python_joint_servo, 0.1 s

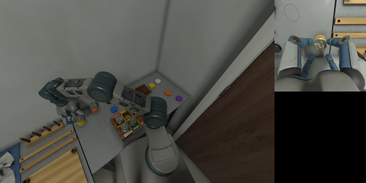R joints 7 -70 50 62 0 68 0, 451 429 105, 0 0 -100, 45 89 0, 62, tips 0 -41 157, 41 0 157, 0 40 158, -40 0 157. Torso joints 539. Base. Camera 13 139 756, 61 -20 -77, -31 -95 0
arm.servo_j([0.123, -1.228, 0.876, 1.079, 0.000, 1.187, -0.004])
arm.gripper.move(0.062)
arm.move_thumb(0.000, -0.041, 0.157)
arm.move_index(0.041, 0.000, 0.157)
arm.move_middle(0.000, 0.040, 0.158)
arm.move_ring(-0.040, 0.000, 0.157)
torso.move(0.539)
base.move(0.000, 0.000, 0.000)

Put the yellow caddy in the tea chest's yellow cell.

arm.servo_j([0.130, -1.236, 0.878, 1.087, 0.003, 1.173, -0.005])
arm.move_middle(0.000, 0.041, 0.158)
